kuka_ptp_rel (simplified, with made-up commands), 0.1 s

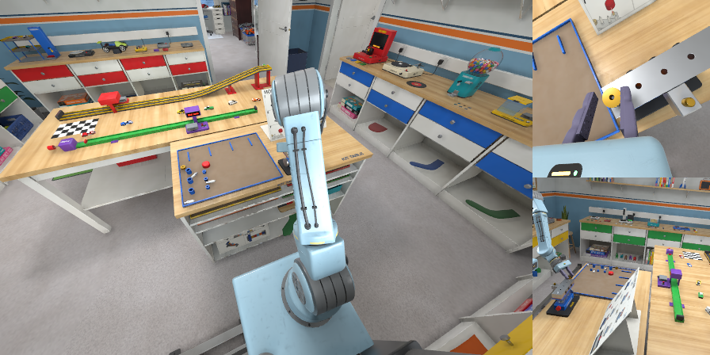R joints 3 36 -23 119 -20 -32 -140, 614 -200 145, 74 -22 -63, -29 -96 0, 35. Torso joints 470. Base. Camera 13 157 695, 62 -24 -75, -35 -93 0

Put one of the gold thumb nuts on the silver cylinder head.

PTP_REL {A1 0.26, A2 -0.01, A3 0.07, A4 -0.01, A5 -0.22, A6 -0.08, A7 0.08}
